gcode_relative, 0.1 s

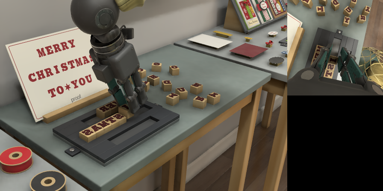R 567 216 821, 16 -38 -91, -91 -41 1, 27. Camera -105 499 1195, 81 -38 -45, -41 -91 2

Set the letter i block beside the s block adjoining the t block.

G91 G1 X-0.6 Y0.6 Z-4.9 A0.0 B0.0 C0.0 S0.0
